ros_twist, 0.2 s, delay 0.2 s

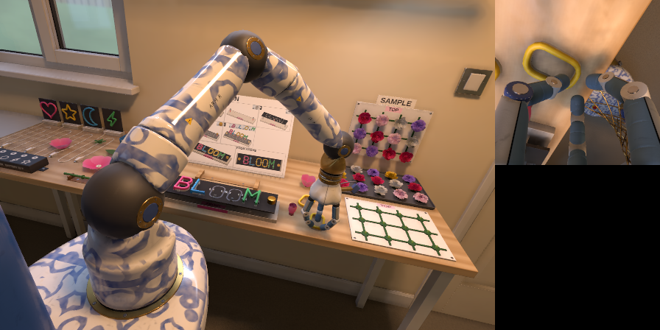R 431 -345 33, 0 0 -100, -99 11 0, 22, tips 0 -19 147, 17 10 146, -16 9 146. Base. Camera -229 -226 550, 87 14 -48, 20 -98 8

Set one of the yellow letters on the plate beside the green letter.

twist: {linear: {x: 0.000, y: 0.001, z: -0.015}, angular: {x: 0.00, y: 0.00, z: 0.00}}
gripper: {position: 0.023}
thumb: {thumb_x: 0.000, thumb_y: 0.000, thumb_z: 0.000}
index: {index_x: 0.000, index_y: 0.000, index_z: 0.000}
middle: {middle_x: 0.000, middle_y: 0.000, middle_z: 0.000}
cmd_vel: {linear: {x: 0.000, y: 0.000}, angular: {z: 0.00}}
